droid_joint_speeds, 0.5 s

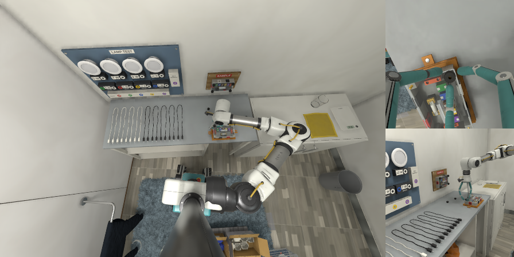R joints 92 45 -102 126 81 -79 121, 503 -121 54, 0 1 -100, 77 -64 -1, 31, tips 0 -22 200, 19 11 199, -19 11 200. Torso joints 341. Base. Camera 107 5 1042, 34 4 -94, 10 -99 0

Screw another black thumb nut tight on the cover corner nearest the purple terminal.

[0.06, 0.00, 0.05, -0.02, 0.10, -0.04, -0.23, 0.82, 0.000, 0.000, 0.000, 0.000, 0.000, 0.000, 0.000, 0.000, 0.000, 0.000, 0.000, 0.000, 0.000]
